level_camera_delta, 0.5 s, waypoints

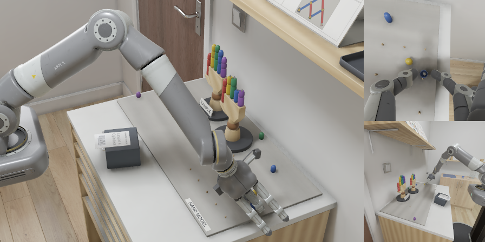R 206 1083 1093, 47 86 18, 46 -6 -88, 28, tips 0 -26 176, 30 125 157, 0 25 178, -30 119 162. Base. Camera 1127, 0 59 81, 100 0 0

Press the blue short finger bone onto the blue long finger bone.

R500507500500500500472t500509500i500500500m500489500r500506494 B500500500
